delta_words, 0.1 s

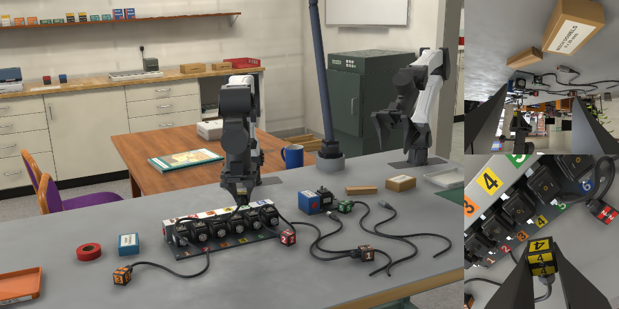R 1 436 1079, -1 100 -4, 99 0 -13, 27. L 475 438 1412, -50 70 -51, 64 -10 -76, 75. Camera 551, -2 29 96, 100 6 0

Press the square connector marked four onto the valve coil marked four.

R left 8 up 1 away 13 tipaway 1 ccw 14 close 10
